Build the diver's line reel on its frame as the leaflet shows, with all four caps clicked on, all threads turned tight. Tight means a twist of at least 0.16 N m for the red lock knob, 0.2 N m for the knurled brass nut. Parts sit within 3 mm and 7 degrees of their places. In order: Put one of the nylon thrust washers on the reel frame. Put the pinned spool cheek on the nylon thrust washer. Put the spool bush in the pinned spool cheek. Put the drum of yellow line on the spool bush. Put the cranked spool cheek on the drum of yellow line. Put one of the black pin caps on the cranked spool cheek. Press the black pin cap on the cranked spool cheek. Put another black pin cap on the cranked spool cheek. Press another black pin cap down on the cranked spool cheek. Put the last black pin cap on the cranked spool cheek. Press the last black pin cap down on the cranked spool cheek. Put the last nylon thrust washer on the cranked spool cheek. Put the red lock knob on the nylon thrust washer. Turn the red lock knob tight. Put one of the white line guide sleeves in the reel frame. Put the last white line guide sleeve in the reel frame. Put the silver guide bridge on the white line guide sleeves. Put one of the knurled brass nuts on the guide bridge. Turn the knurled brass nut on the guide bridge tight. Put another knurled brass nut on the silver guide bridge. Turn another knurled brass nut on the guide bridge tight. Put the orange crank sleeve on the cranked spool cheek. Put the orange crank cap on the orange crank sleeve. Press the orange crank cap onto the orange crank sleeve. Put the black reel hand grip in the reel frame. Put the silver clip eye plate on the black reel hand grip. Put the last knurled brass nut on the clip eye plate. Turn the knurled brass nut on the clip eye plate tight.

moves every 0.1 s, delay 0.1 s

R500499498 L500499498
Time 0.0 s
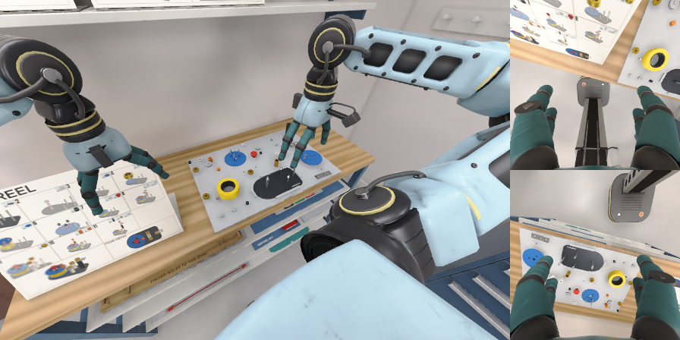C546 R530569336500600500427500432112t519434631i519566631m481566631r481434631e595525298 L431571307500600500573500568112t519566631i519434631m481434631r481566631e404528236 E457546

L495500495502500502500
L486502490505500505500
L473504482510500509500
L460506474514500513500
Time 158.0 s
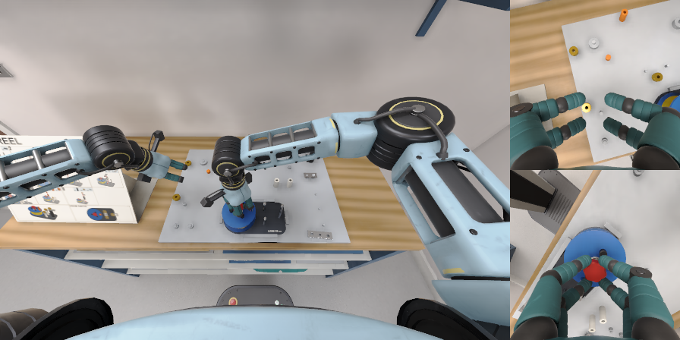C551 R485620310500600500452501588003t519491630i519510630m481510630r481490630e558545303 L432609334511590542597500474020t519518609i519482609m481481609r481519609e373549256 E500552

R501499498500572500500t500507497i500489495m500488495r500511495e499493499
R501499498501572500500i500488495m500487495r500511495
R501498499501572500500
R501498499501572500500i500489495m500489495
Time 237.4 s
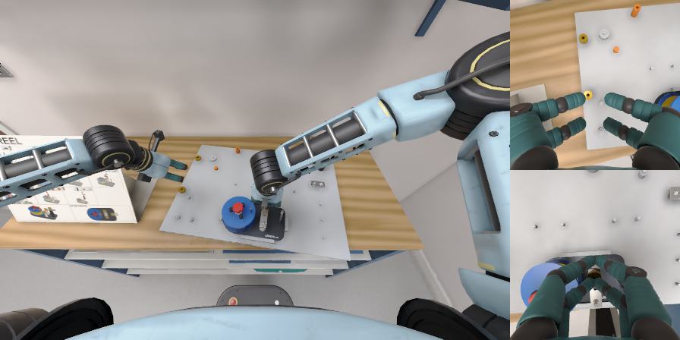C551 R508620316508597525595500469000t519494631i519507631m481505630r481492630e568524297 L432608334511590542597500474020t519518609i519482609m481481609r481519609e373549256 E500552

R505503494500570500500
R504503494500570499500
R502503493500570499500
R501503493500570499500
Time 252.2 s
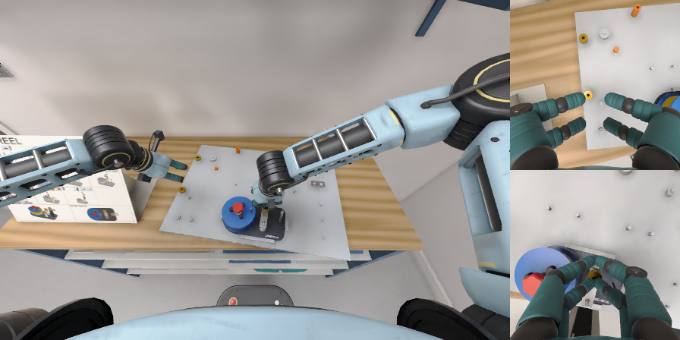C551 R507621316503597525599500488000t519494630i519507630m481505630r481493630e572529299 L432608334511590542597500474020t519518609i519482609m481481609r481519609e373549256 E500552

R507504496501571500500
R506504495501570499500
R505504494501570499500i500497499
R504504493501570499500r500501500
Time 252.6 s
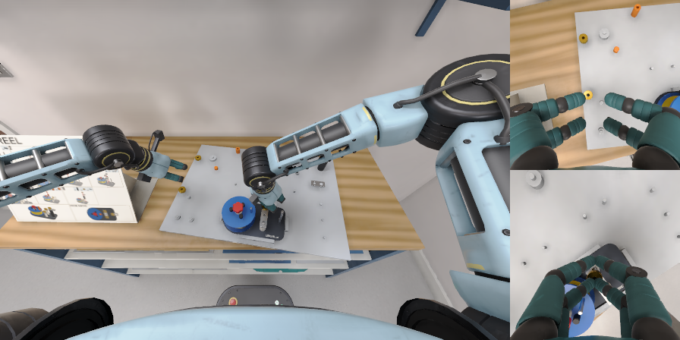C551 R510621315521597514556500417000t519494630i519507630m481506630r481493629e565531301 L432608334511590542597500474020t519518609i519482609m481481609r481519609e373549257 E500552

R502504493501571499500e489509504
R501504493500571499500m500497499e493507503
R499504493500570499500
R498503493500570499500
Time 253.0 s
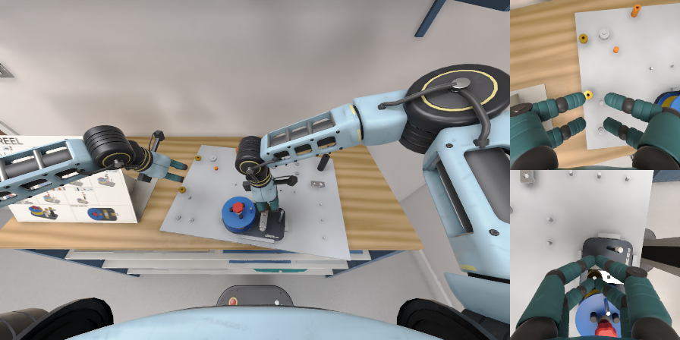C551 R510621312525597495484499401000t519494630i519507630m481505630r481493629e563534302 L432609334511590542597500474020t519518609i519482609m481481609r481519609e373549257 E500552

R497503494500570499500
R496503495500567499500m500498500
R498503497500547499500
hold
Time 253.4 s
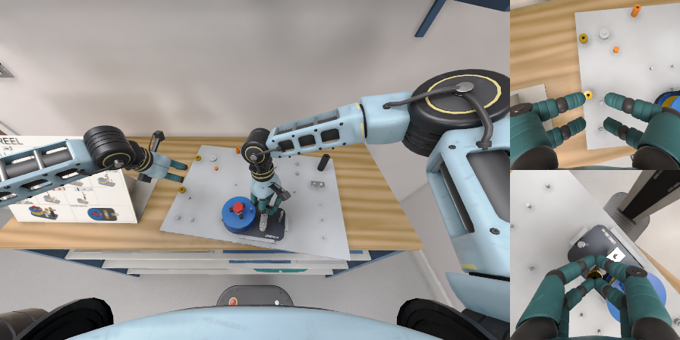C551 R508621310513597477413500450000t519494630i519507630m481505630r481493629e567535301 L432609334511590542597500474020t519518609i519482609m481481609r481519609e373549257 E500552

Rm500498499r500500499
R501503500500502500500
hold
R502503500r500501500
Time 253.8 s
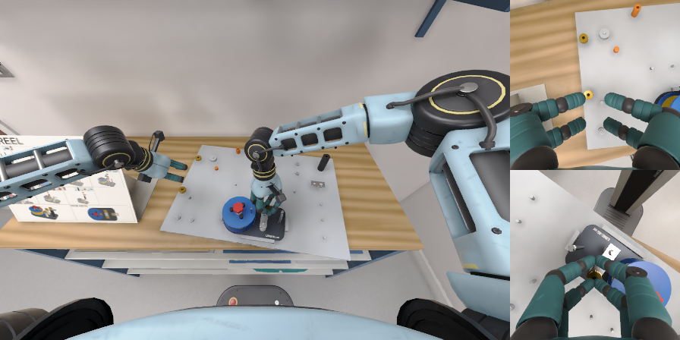C551 R508621310511596476411500455000t519494630i519507630m481505629r481492629e568535301 L432609334511590542597500474020t519518609i519482609m481481609r481519609e373549257 E500552

R502502500500497500500m500499500
R504499501500477499500
R505495503500454499500
R506495504500437499500r500501500
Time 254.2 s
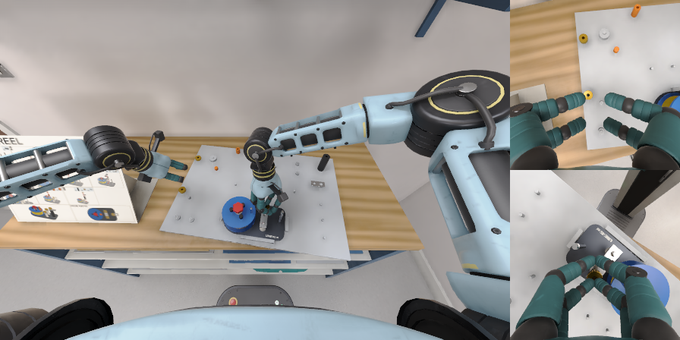C551 R509621310515596478418499442000t519494630i519507630m481506629r481492629e567535301 L432609334511590542597500474020t519518609i519482609m481481609r481519609e373549256 E500552

R504496504500431500500
R503498504501430500500m500498499e492493499
R502499505501431500500
R501499506501431500500m500497499r500502499
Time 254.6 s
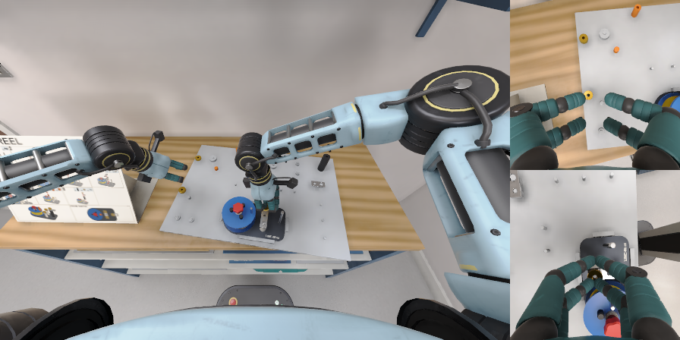C551 R510620312526597500499500400000t519494630i519507630m481505629r481491630e564533301 L432609334511590542597500474020t519518609i519482609m481481609r481519609e373549256 E500552

R499499506500431500500
R498500505500431500500
R497500504500431500500e514493496
R496499503501430500500r500503499e517494495
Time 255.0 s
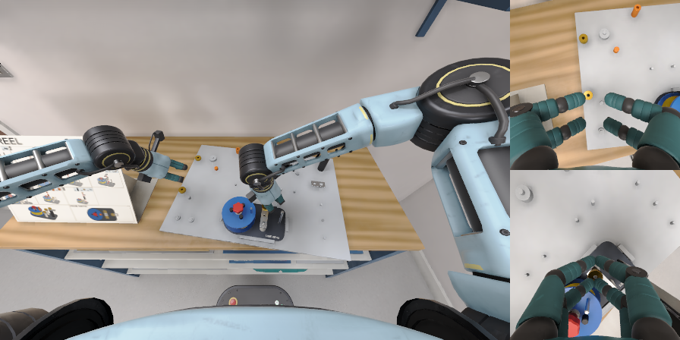C551 R509620315519597517567500426000t519494630i519507630m481505630r481491629e566532300 L432609334512590542597500474020t519518609i519482609m481481609r481519609e373549256 E500552

R495499502501430500500e521494494
R494500500500431500500e524498494
R494500499500431501500e526499493
R494500497500431501500m500497499
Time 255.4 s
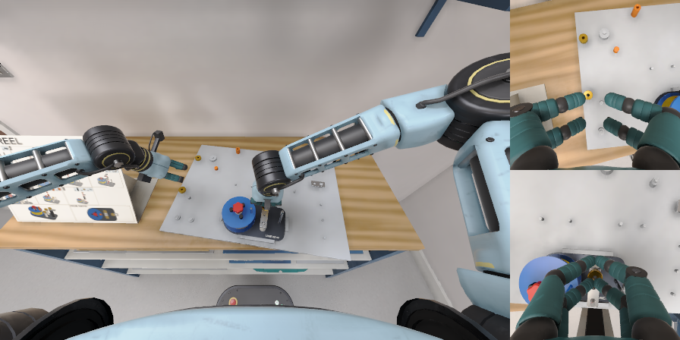C551 R506620316500597526600500503000t519494630i519507630m481505630r481492629e572529298 L432609334512590542597500474020t519518609i519482609m481481609r481519609e373549256 E500552

R495499496500431501500
R496499494500431501500
R497499494500430501500
R498500493500430501500
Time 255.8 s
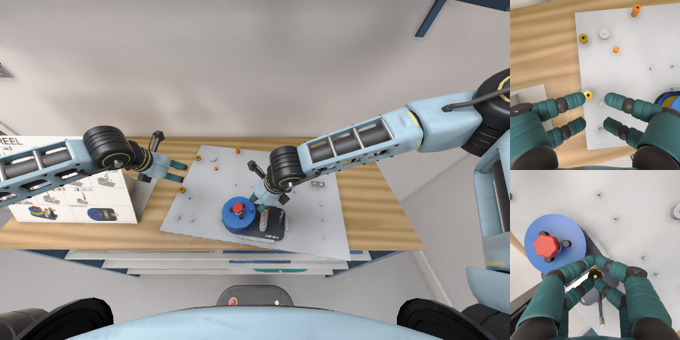C551 R504620314478597514554500584000t519494630i519507630m481505630r481492630e583532295 L432609334512590542597500474020t519518609i519482609m481481609r481519609e373549256 E500552

R499500493500430501500
R501502493500430500500
R501504493500438501500e497518505
R501506497500478501500
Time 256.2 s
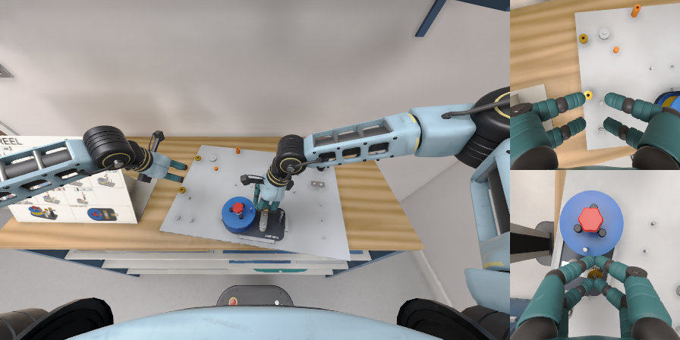C551 R503620312474597495482500598000t519494630i519507630m481505630r481492630e586537296 L432609334511590542597500474020t519518609i519482609m481481609r481519609e373549256 E500552

R500507501500524501500
R500505504500556500500m500497499
R501504505500567500500r500503500
R503504505500570500500m500497500
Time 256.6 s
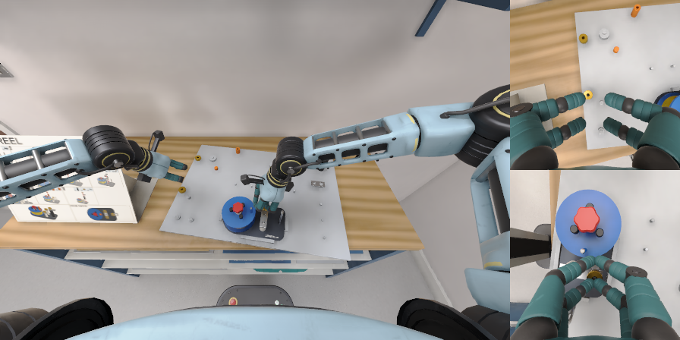C551 R503621313474596502508500600000t519494630i519507630m481505629r481492629e585536296 L432608334511590542597500474020t519518609i519482609m481481609r481519609e373549256 E500552

R504504505500570500500
R505504504500571501500e480492505
R506504503501571501500e477495507
R507504502501571501500e475499508
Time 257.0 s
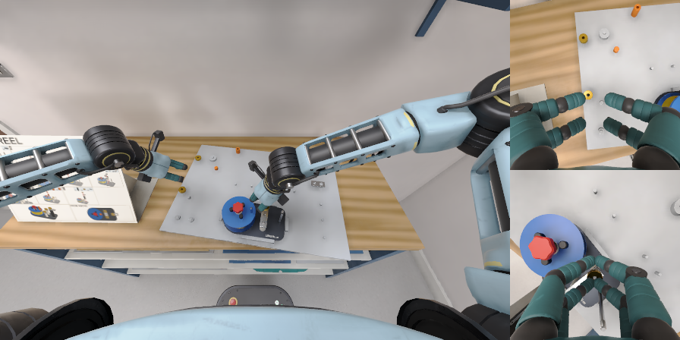C551 R504621316485597520580500560000t519494630i519507630m481505630r481492630e581531297 L432608334511590542597500474020t519518609i519482609m481481609r481519609e373549257 E500552

R507504501501570500500e474504509
R507504499501570500500e474506508
R507504498501571500500m500498499e474506507
R507504496501571500500r500502499
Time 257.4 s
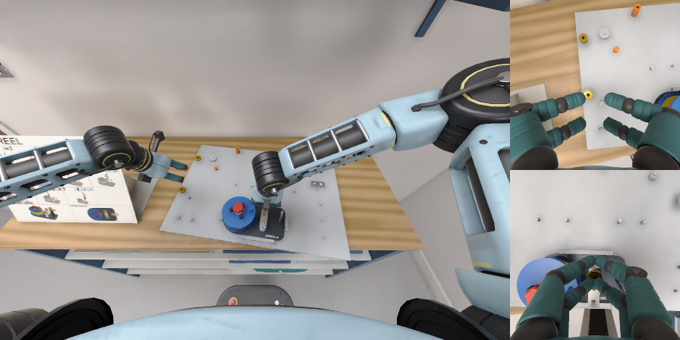C551 R507621316506597525598500478000t519494630i519507630m481505630r481492630e572531299 L432609334511590542597500474020t519518609i519482609m481481609r481519609e373549257 E500552

R506504495501571499500
R505504494501570499500
R504504493501570499500
R503504493501571499500r500501500
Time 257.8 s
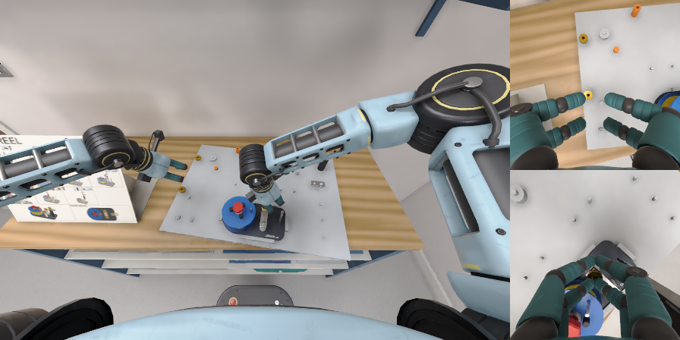C551 R510621314524597509537500407000t519494630i519507630m481505629r481492629e565534301 L432608334511590542597500474020t519518609i519482609m481481609r481519609e373549256 E500552

R502504493501571499500e493509503
R500504493500571499500e498507502
R499504493500570499500m500498500
R498504494500570499500
